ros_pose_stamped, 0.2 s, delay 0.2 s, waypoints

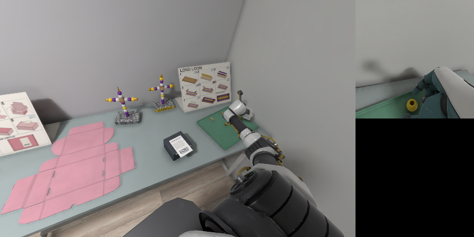R 341 -823 51, 43 -40 -81, -68 -73 0, 23, tips 15 20 125, 15 73 126, 7 43 74, -10 40 66, -22 39 59. Base. Head -35 41. Camera 91 -56 628, 57 -43 -70, -58 -81 3
pose: {position: {x: 0.3412, y: -0.8231, z: 0.0506}, orientation: {x: 0.885, y: -0.349, z: 0.286, w: 0.111}}
gripper: {position: 0.0231}
thumb: {thumb_x: 0.0150, thumb_y: 0.0202, thumb_z: 0.1248}
index: {index_x: 0.0151, index_y: 0.0735, index_z: 0.1258}
middle: {middle_x: 0.0065, middle_y: 0.0431, middle_z: 0.0744}
ring: {ring_x: -0.0097, ring_y: 0.0400, ring_z: 0.0661}
little: {little_x: -0.0218, little_y: 0.0395, little_z: 0.0592}
base: {forward: 0.0000, left: 0.0000, turn_left: 0.000}
head: {pan: -0.619, tilt: 0.721}

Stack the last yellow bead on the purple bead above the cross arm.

pose: {position: {x: 0.3354, y: -0.8312, z: 0.0206}, orientation: {x: 0.884, y: -0.352, z: 0.286, w: 0.115}}
gripper: {position: 0.0228}
thumb: {thumb_x: 0.0152, thumb_y: 0.0199, thumb_z: 0.1248}
index: {index_x: 0.0151, index_y: 0.0734, index_z: 0.1258}
middle: {middle_x: 0.0065, middle_y: 0.0432, middle_z: 0.0732}
ring: {ring_x: -0.0097, ring_y: 0.0400, ring_z: 0.0662}
little: {little_x: -0.0215, little_y: 0.0395, little_z: 0.0588}
base: {forward: -0.0002, left: -0.0001, turn_left: 0.000}
head: {pan: -0.621, tilt: 0.722}
